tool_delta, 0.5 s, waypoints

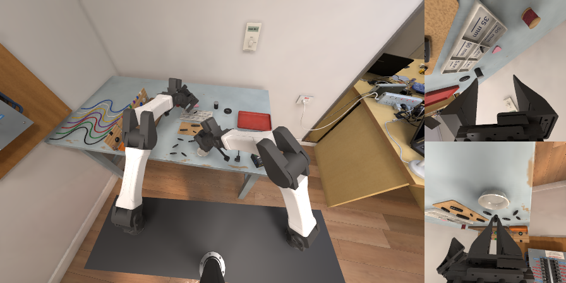R -52 651 417, -55 73 41, -60 0 -80, 9. L -155 593 709, 37 58 72, -64 -40 65, 75. Camera 716, 0 82 58, 100 0 0

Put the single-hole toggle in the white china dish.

R512499495501500501495 L500500500
